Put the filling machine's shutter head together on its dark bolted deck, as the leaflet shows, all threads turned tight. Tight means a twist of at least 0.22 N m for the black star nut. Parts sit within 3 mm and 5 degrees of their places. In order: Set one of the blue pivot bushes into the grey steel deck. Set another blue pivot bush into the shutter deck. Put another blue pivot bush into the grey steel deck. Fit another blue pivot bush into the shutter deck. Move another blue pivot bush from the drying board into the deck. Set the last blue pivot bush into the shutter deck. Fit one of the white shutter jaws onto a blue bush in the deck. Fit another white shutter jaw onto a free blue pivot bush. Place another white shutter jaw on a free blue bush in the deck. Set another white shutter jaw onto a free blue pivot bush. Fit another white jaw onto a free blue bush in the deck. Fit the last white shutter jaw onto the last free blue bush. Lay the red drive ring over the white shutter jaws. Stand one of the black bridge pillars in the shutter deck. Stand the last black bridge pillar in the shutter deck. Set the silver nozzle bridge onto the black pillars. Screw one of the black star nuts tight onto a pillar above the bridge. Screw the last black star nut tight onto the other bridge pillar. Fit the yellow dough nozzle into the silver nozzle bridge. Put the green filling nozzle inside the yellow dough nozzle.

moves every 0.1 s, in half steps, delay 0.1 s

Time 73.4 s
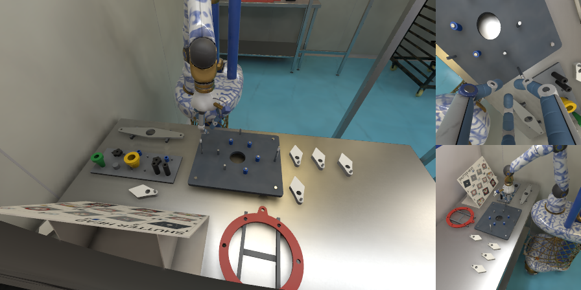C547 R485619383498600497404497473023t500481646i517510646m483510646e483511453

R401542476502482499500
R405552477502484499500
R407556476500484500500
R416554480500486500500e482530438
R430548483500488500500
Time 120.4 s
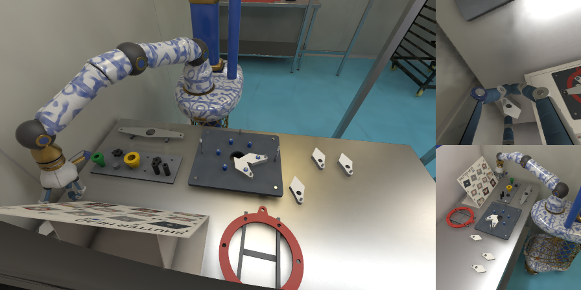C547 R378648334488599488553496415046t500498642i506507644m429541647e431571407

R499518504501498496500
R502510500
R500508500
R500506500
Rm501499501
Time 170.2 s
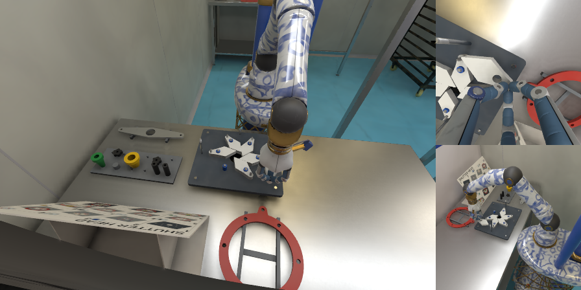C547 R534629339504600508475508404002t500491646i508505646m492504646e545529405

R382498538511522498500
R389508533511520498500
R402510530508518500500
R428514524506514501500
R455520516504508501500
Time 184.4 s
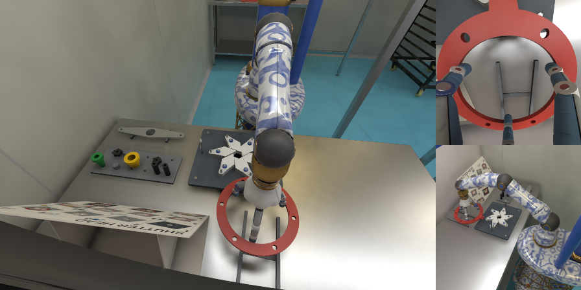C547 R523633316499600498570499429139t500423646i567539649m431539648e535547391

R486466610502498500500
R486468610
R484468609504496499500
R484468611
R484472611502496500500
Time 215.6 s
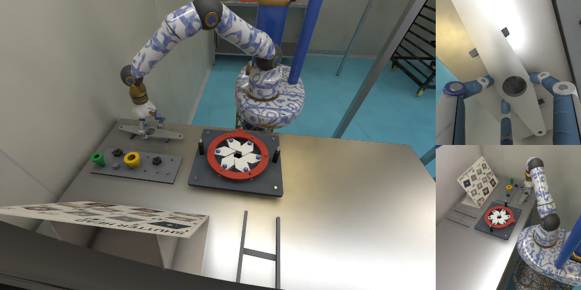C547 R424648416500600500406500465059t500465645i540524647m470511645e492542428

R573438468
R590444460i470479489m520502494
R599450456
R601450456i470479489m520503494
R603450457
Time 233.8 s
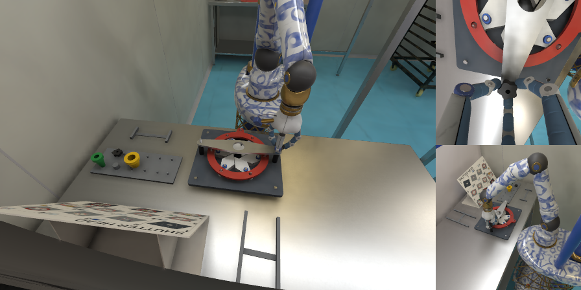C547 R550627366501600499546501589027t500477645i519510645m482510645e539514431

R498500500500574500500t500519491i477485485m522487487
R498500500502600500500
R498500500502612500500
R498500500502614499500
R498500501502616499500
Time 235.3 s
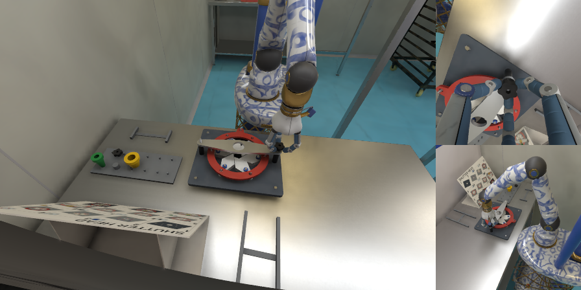C547 R549627366499600500480499402026t500478645i519510645m483510645e550514430

R502500500500616500500
R502500500500614500500
R502500500500614500500
R500500500500614500500
R500500498500614500500
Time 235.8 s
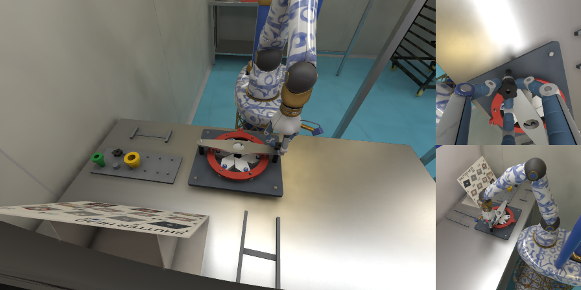C547 R549627366500600500405500468026t500478645i519510645m483510645e553514430

R500500498500614502500
R500500498500616502500
R500500498498616501500
R500500498498614500500
R499500498498614500500
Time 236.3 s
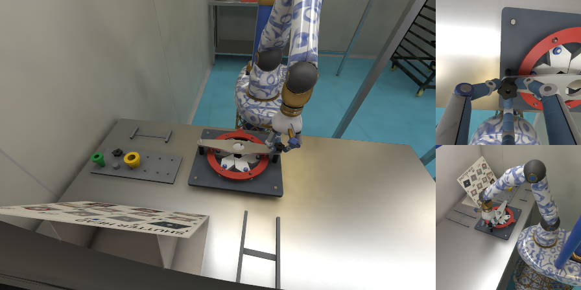C547 R549627366499600500425500566026t500478645i519511645m483510645e556514430

R499502498500606500500
R499500498500568502500
R499500498500528502500
hold
hold
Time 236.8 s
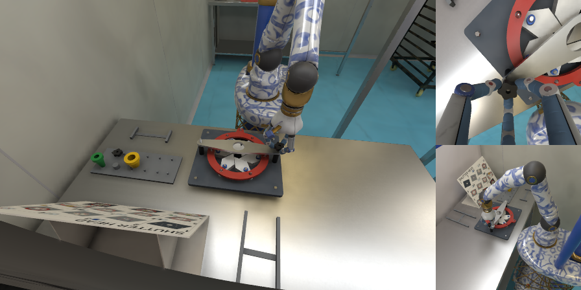C547 R550627366499600500477500597026t500478645i519511645m483510645e559514430

R497500497500496500500t501514494i482488490m516489492
Rt500505498i494496497m506496497
R499500498500496500500t500499500i501500500m500501500
R499500498500496500500t500499500i501500500m500501500
R499498498500494500500t500498500i501500500m499500500
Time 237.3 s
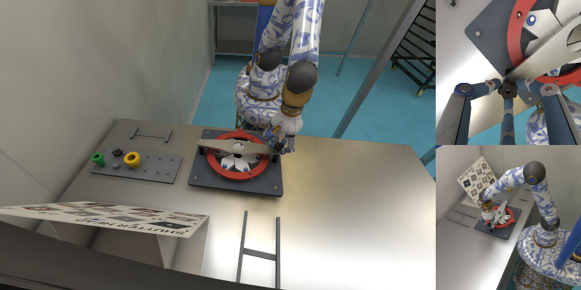C547 R550627366500600500476500597029t500477645i520512646m481511646e559514430

R498498500500488500500t500498500i502500500m499500500
R498496500500476500500t500494500i506502500m494503500
R498496500500460500500t500495501i506503500m492505500
R498498500500430500500t500495501i505503501
R500500500500404500500
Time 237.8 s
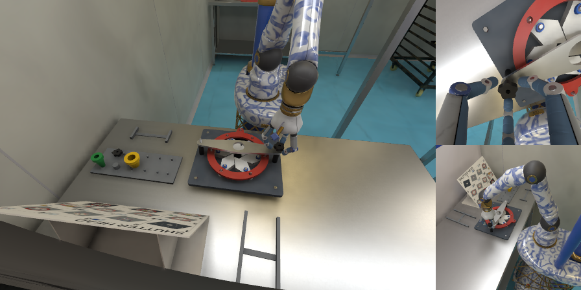C547 R549626366500600500454500589042t500471646i525514646m474515646e558514430

R500500500500392500500
R500500500500388500500i501501500
R500500500500388500500t500499500
R500500500500388500500
R500500500500390500500
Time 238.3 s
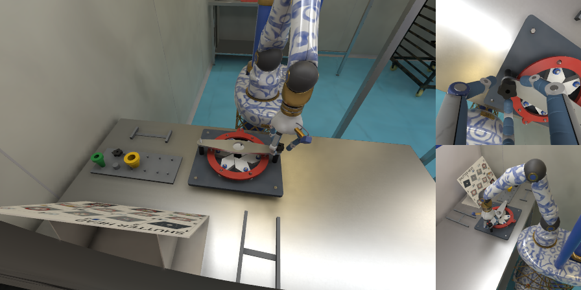C547 R549626366499600500401499510048t500468646i528516646m472516646e555514430

R500500500500390500500
R500498500500388498500
R500498502500388498500
R500500500500388500500
R500500500500388500500
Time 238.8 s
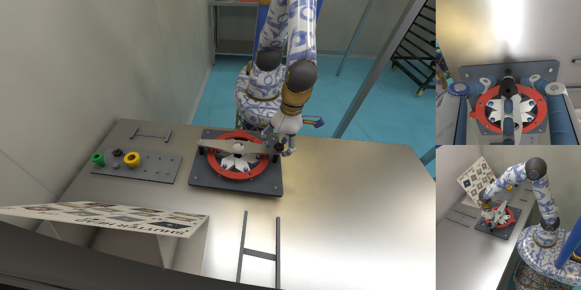C547 R549626366500600500439500421048t500468646i528516646m472516646e552513430

R500500500500388500500
R500500500500390500500
R500500500500390500500
R500500500500388500500
R500500500500388500500
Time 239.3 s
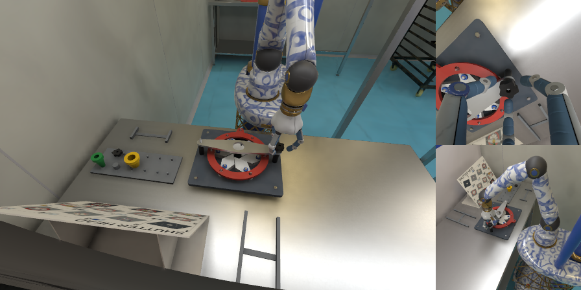C547 R549626366500600500535500406048t500468646i528516646m472516646e549513430

R500500500500388500500
R500498500500388500500
R500498500500388500500
R500500500500390500500
R500500500500390500500
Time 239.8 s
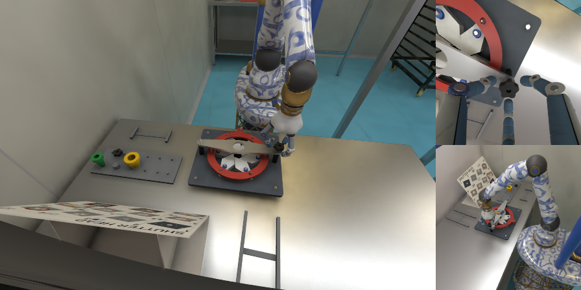C547 R549626366500600500598500480048t500468646i528516646m472516646e545514430

R500500500500388500500
R500498500500388500500
R500500500500388500500
R500500502500388500500
R500500502500390500500
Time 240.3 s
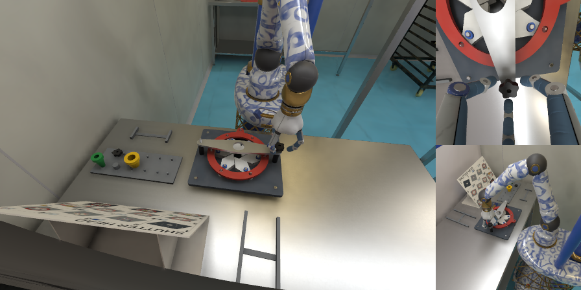C547 R549626366500600500568500573048t500468646i528516646m472516646e542514430

R500498500498396500500
R500500500498434500500
R500500500500474500500
hold
hold
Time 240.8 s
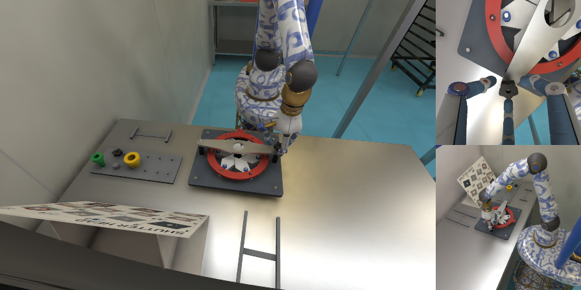C547 R549626366499600500515500599048t500468646i528516646m472516646e538515430

R500500500500502500500t500502500i498499500m501499500
R500500500500504500500t500508500i493496500m506496500
Rt500511500i490494500m509495500
R500498500500504500500t500511500i490494500m509495500
R500498502500506500500t500504500i496497500m509495500
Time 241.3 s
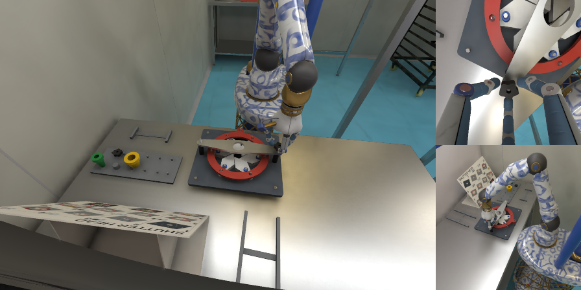C547 R549626366499600500517500599032t500477646i521512647m478513646e538515430

R500500500500510500500i498499499m501500500
R500500500500522500500t500508496i488494494m509495495
R498500500500540500500t500515493i480490489m517490490
R500500500500570500500t500515493i479490489m518489490
R500500500500596500500i480490490
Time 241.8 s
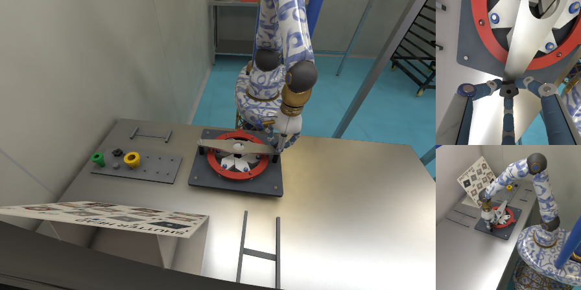C547 R549626366500600500539500592027t500480646i519510646m481512646e539515430

R500498500500608500500t500515493i479490489m518489490
R500498500500612500500t500517492i477488487m521487488
R500500500500612500500t500519491i474487485m523486486
R500500500500612500500t500519490i473486483m524485485
R500498500500612500500
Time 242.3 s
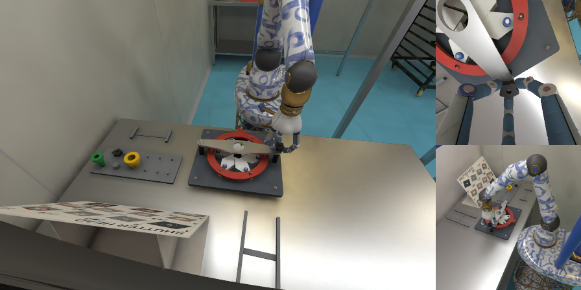C547 R549626366500600500598500518026t500480646i519510646m481511646e543514430

R500498498500612500500
R500500498500612500500
R500500498500612500500
R500498498500610500500
R500498498500612500500i472488483
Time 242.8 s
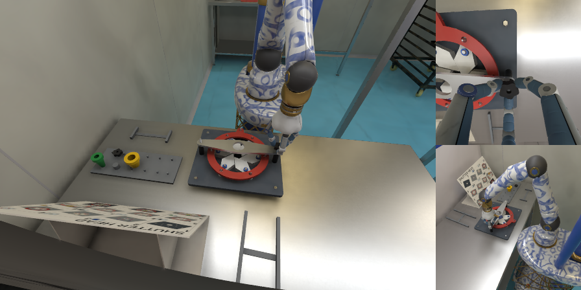C547 R549626366500600500567500426026t500480646i519509646m481511646e547514430

R499500498500612500500
R499500498500612500500
R499500498500612500500
R499500498500612500500
R499500498500612502500
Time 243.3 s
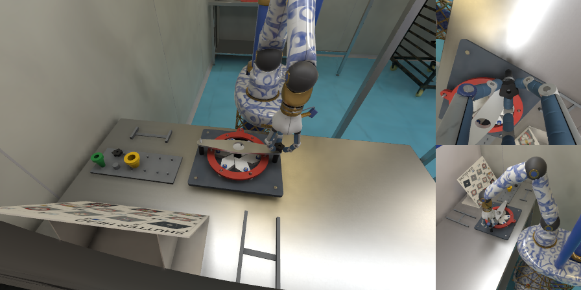C547 R550626366500600500473500404026t500480646i519510646m481511646e550513430

R499500498500612502500
R496500499500612500500
R496500499500612500500
R496500499500612500500
R498500500500612500500
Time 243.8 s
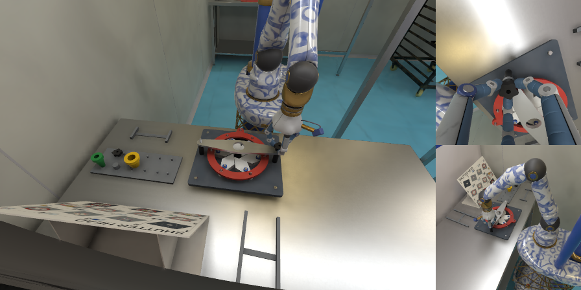C547 R550626366500600500404500473026t500480646i518510646m481510646e554514430

R498500501500612502500
R498500501500612502500
R498500501500612500500
R498500501500612500500t500520490i473488484
R498500501500612500500
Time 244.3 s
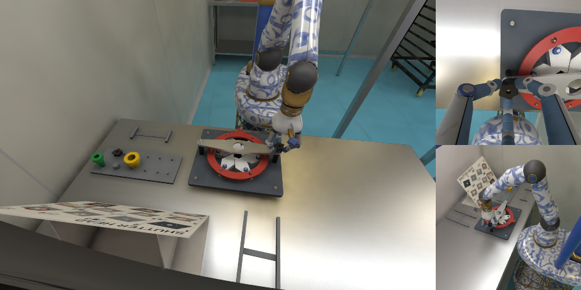C547 R549626366500600500426500567026t500480646i518510646m481510646e557514430

R498500501500604500500
R498500501500566500500
hold
hold
hold
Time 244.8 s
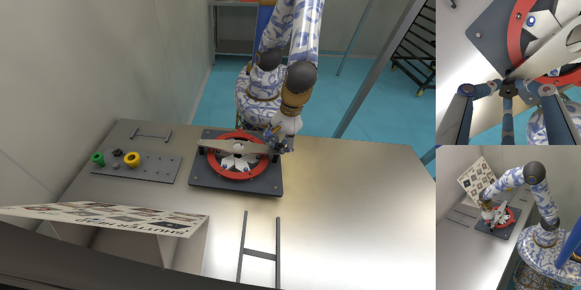C547 R549626366500600499477501597027t500479646i518510646m480510646e559514430

Rt500510496i486494494m514493494
Rt500499500i499500500m501500500
Ri501500500m499500500
R500500500502496500500t500499500i501501500m499501500
R500500500502492500500t500499500i501501500m499501500
R500500500500488500500t500498500i502501500m499501500
R500500502500478500500t500491500i507504500m494505500
R500500500500460500500i507504500m494505500
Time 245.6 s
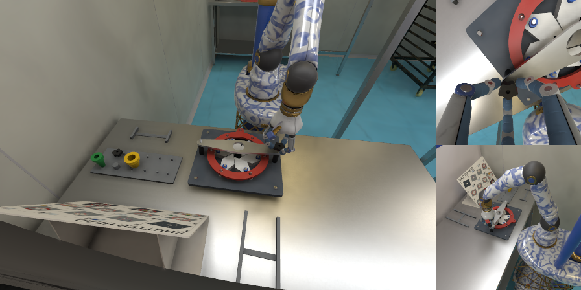C547 R549626366500600500470500595033t500476646i521512646m477512646e559514429

R500500500500428500500m496503500
R500500500500398500500i503502500m499501500
R500498500500384500500
R500498500500380500500
R500500500500380500500
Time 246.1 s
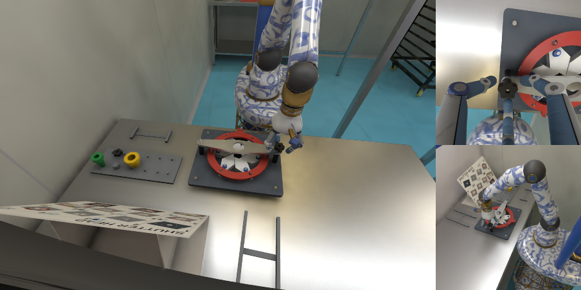C547 R549626366499600500411499545047t500468646i528516647m472516646e557514430

R500500500500380500500
R500500500500380498500
R500500500500380498500
R500500500500380500500
R500498500500382500500
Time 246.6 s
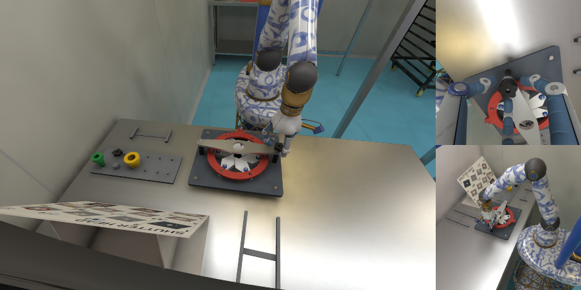C547 R549627366500600500419499442048t500468646i528516647m472516646e553513430

R500498500500382500500
R500500500500380500500
R500500500502380500500
R500500500502380500500
R500500500500380500500
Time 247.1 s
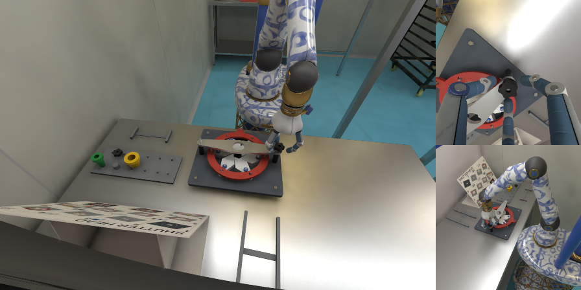C547 R549626366499600500513500401048t500468646i528516647m472516646e550513430

R500500500500382500500
R500498500500382500500
R500500500500380500500
R500500500500380500500
R500500500500380500500
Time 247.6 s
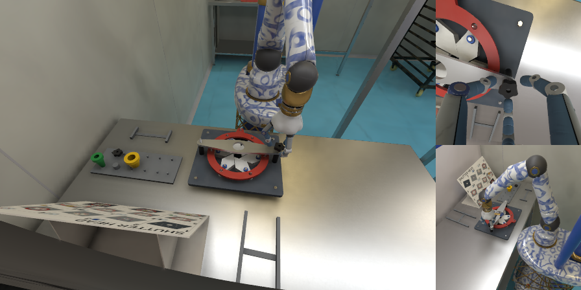C547 R549627366499600499594500466048t500468646i528516647m472516646e546514430

R500498500502380500500
R500498500500380500500
R500500500500382500500
R498500501500382500500
R500500500500380500500
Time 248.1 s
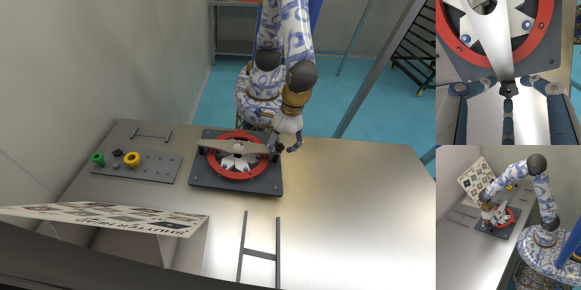C547 R549626366499600500574501567048t500468646i528516647m472516646e542514430

R500500500500388500500
R500500500500428500500
hold
R500500502500496500500
hold
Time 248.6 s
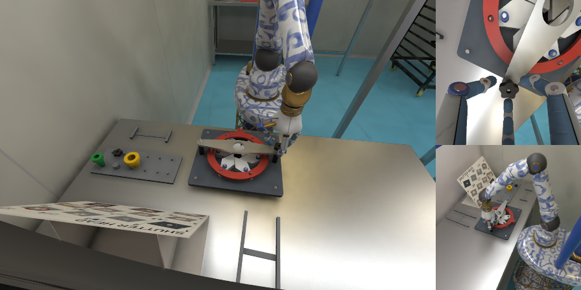C547 R549626366499600500518500598048t500468646i528516647m472516646e539515430

R500498500t500502500i498499500m502499500
Rt500508500i493496500m507496500
R500500500500502500500t500511500i490494500m510494500
R500500500500504500500t500512500i490494500m510494500
Rt500503499i495498498m505498498
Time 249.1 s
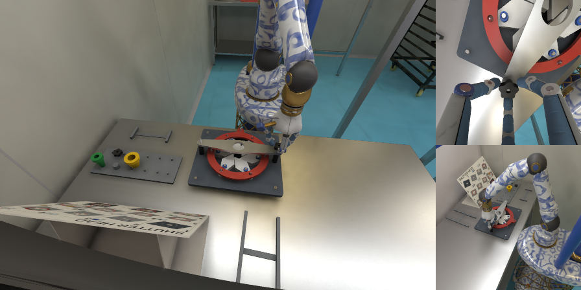C547 R549626366499600500519500598031t500477647i521512647m479512647e539515430

R500500500500506500500t500507496i490494494m511494494
R500500500500510500500t500513493i483490490m518489489
R500498500500522500500m518489490
R500498500500540500500i483492491
R500498500500574500500m516488491
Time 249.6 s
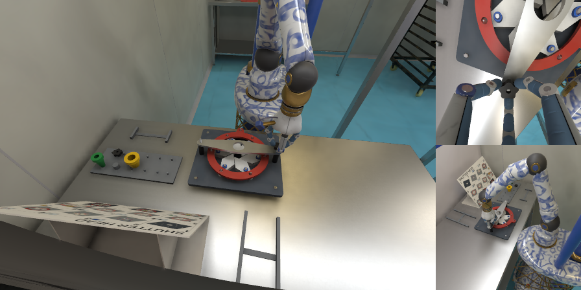C547 R549627366499600500532500595027t500479646i519510646m481512646e539515430

R500498500500602500500
R500498500500616500500t500514494i482492491m517487490
R500498500500620500500t500516493i480490489m520486488
R500498500500620500500t500518491i477489487m522485486
R500498500500620500500i476488486m523484485
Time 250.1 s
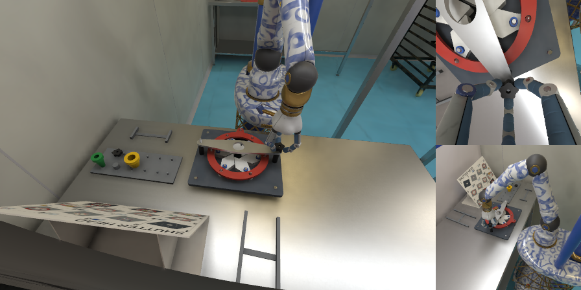C547 R549627366500600500596500529026t500479646i518510645m481512646e543514430

R500498500500620500500
R499498498500620500500t500518491
R499498498500620500500
R498498500500620500500
R498498500500620500500
